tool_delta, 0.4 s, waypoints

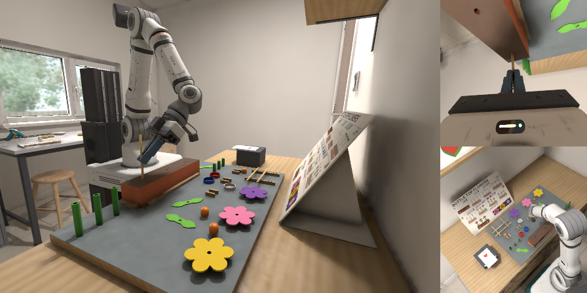R -202 149 521, -50 71 -50, 71 0 -70, 4. Camera 281, 0 21 98, 100 -2 0

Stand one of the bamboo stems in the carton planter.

R500500500500501500512
